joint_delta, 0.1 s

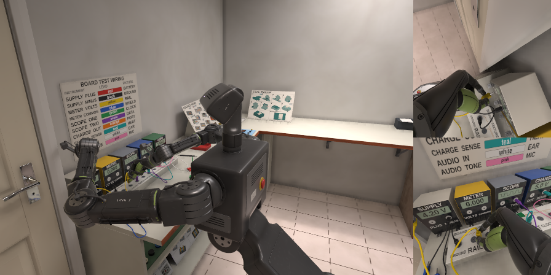R joints 85 40 -94 110 31 -59 132, 579 -61 89, 34 60 -72, 88 -47 2, 1, tips 13 34 124, 16 57 126, 6 45 64, -10 43 57, -21 41 52. L joints 82 26 -65 77 64 -95 153, 632 123 133, 44 -57 -69, 5 -75 66, 1, tips 16 -35 124, 16 -58 125, 7 -45 64, -10 -43 56, -22 -42 51. Torso joints 294. Base. Camera -290 741 665, 46 -83 -32, -88 -47 -2

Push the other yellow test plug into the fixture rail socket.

R498499499498498501500499t502509498i502491497m500500500r500500500l500500500 L498503497502501503502499t501493498i501507498m500500499r500500500l500500500 B500500500
